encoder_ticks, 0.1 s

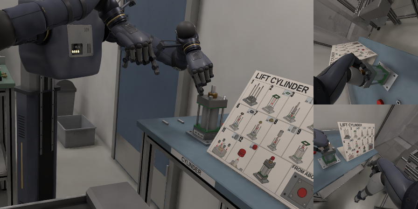R joints 91 48 -69 129 69 -89 86, 467 -109 254, 1 26 -97, 100 -5 0, 72, tips 15 -12 123, 15 106 124, 6 44 74, -10 40 66, -21 39 60. L joints 61 40 -49 115 53 -84 3, 551 140 166, 25 22 -94, -65 76 1, 0, tips 16 -37 124, 16 -59 125, 6 -44 65, -10 -41 58, -21 -40 52. Torso joints 681. Base. Camera 1056 -956 427, -51 82 -26, 83 54 9
3087,2597,1266,3513,2836,1036,3024,72,15,-12,123,15,106,124,6,44,74,-10,40,66,-21,39,60,2738,2501,1494,3357,2649,1088,2082,0,16,-37,124,16,-59,125,6,-44,65,-10,-41,58,-21,-40,52,681,0,0,2048

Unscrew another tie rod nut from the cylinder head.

3088,2595,1266,3511,2835,1036,3025,72,15,-12,123,15,106,124,6,43,75,-10,41,66,-21,39,61,2766,2418,1444,3356,2463,899,2374,0,17,-51,118,18,-43,119,6,-44,63,-10,-41,57,-21,-41,52,681,0,0,2048
